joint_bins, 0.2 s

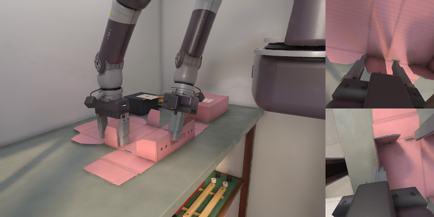R joints -17 23 73 66 60 22 -129, 381 -14 48, 0 34 -94, 100 -1 0, 3. L joints -14 65 20 57 0 37 -76, 545 67 36, 1 0 -100, -100 0 -1, 77. Torso joints 837. Base. Camera 43 534 318, 54 -79 -28, -83 -56 -1

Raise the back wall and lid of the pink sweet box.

128 128 128 128 128 128 128 3 128 127 129 129 128 127 128 203 128 128 128 128
